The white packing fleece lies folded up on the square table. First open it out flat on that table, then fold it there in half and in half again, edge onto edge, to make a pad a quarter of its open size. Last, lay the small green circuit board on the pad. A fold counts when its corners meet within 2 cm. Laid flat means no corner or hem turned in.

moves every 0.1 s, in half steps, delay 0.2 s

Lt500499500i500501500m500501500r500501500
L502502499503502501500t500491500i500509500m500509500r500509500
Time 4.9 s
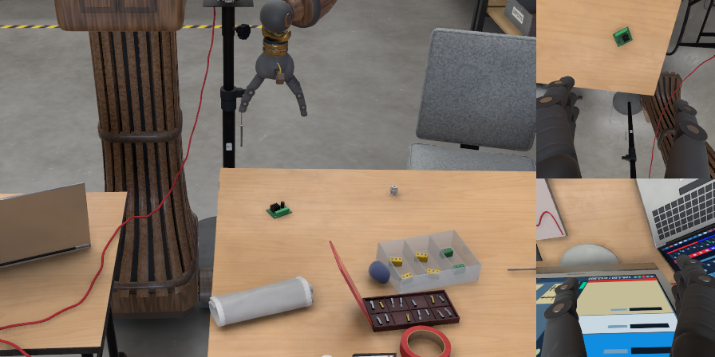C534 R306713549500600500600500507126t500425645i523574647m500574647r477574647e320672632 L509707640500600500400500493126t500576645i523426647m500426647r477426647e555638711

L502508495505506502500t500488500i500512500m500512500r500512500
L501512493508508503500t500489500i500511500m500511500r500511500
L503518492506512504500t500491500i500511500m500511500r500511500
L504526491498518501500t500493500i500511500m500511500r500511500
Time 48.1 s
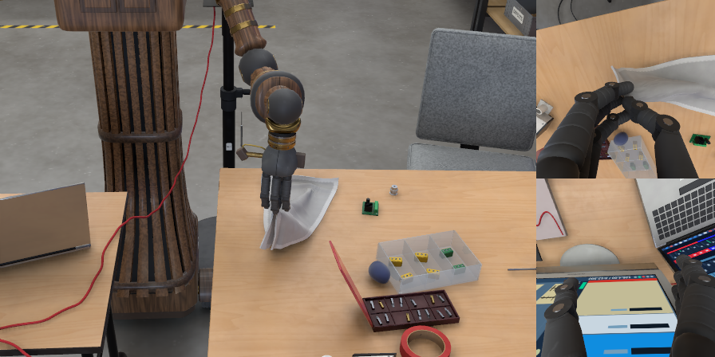C534 R306713549500600500600500507126t500425645i523574647m500574647r477574647e319672632 L511735569497599487520513597000t500504644i523501644m500489649r477502644e498691660

L498518483
L499504494
hold
hold
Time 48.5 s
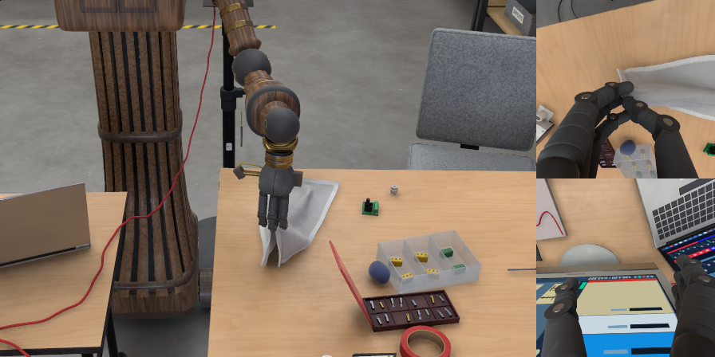C534 R306713549500600500600500507126t500425645i523574647m500574647r477574647e319672632 L511740565497599487520514597000t500504644i523501644m500489649r477502644e495689656

hold
hold
hold
hold
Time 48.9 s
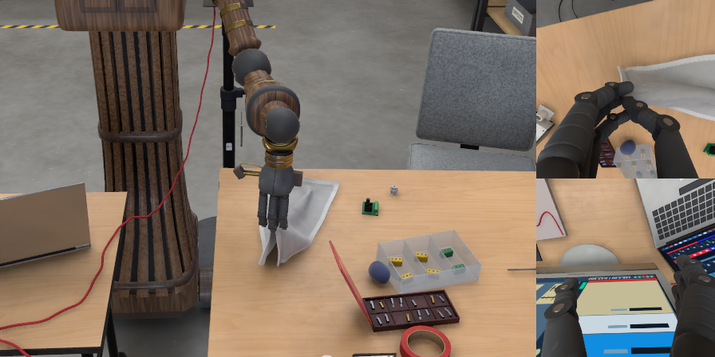C534 R306713549500600500600500507126t500425645i523574647m500574647r477574647e319672632 L511740565497599486520514597000t500504644i523501644m500489649r477502644e495689656

hold
hold
hold
L504514504
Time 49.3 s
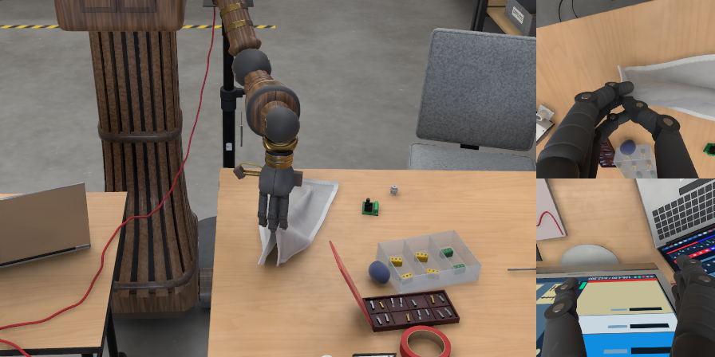C534 R306713549500600500600500507126t500425645i523574647m500574647r477574647e320672632 L511740565497599486520514597000t500504644i523501644m500489649r477502644e495689656

L510530506498500501500
L510536506
L509536509497500499500
L507536510
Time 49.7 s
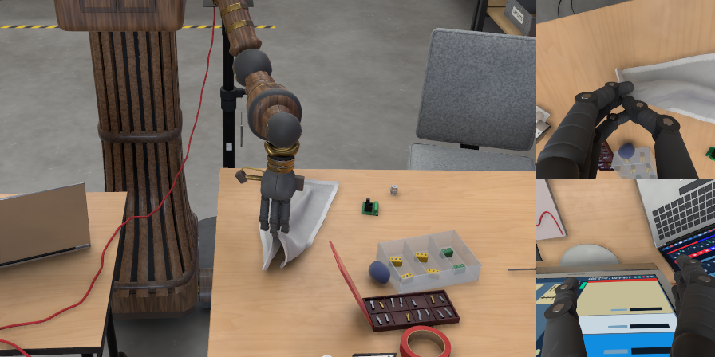C534 R306713549500600500600500507126t500425645i523574647m500574647r477574647e320672632 L512745566497599486519515597000t500504644i523501644m500489649r477502644e496690658

L507534510
L507534510
L505530511
L503516505
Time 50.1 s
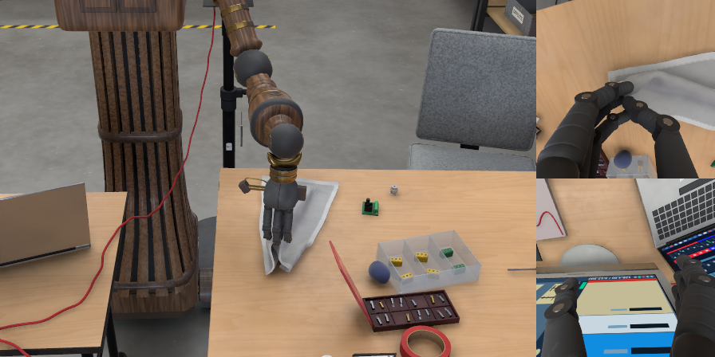C534 R306713549500600500600500507126t500425645i523574647m500574647r477574647e319672632 L514753568497599485520515597000t500504644i523501644m500489649r477502644e496692660

L501504502
hold
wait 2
L502514504
L504528507
